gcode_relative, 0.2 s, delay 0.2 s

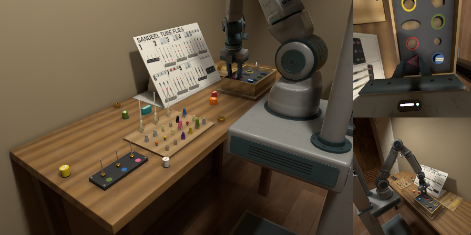R 383 -266 75, 0 -21 -98, -100 2 0, 37. Base. Camera -131 835 480, 54 -71 -46, -80 -60 -3

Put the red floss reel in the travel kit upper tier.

G91 G1 X14.2 Y29.8 Z15.7 A3.3 B0.0 C1.6 S40.7
